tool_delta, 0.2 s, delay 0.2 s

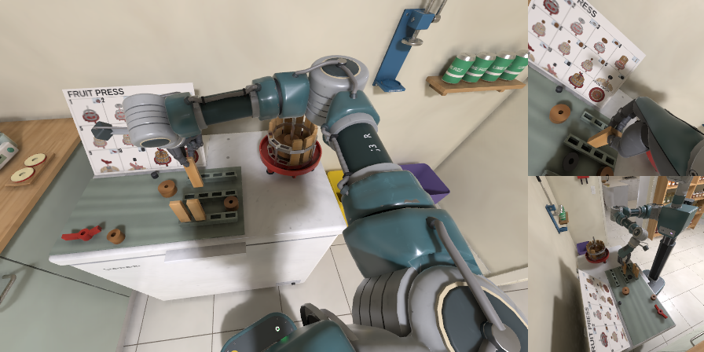R -213 395 382, 0 100 0, -9 0 100, 7, tips 15 35 124, 23 56 126, 6 57 125, -10 40 61, -20 38 55. Base. Camera 590, 0 77 63, 100 0 0

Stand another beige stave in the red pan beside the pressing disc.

R393531465498500525493t502517494i498491496m500492496r500500500l501500500 B500500500
